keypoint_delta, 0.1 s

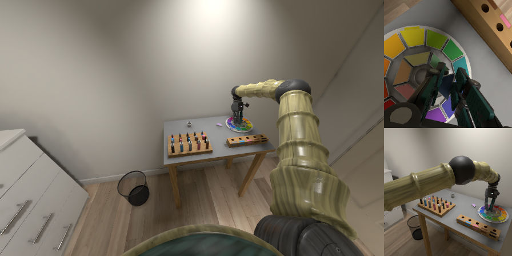R 375 601 850, 13 92 -38, -77 -15 -62, 22. Camera 665, 0 62 78, 100 0 0

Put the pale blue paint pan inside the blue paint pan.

R503505501493498495505501505
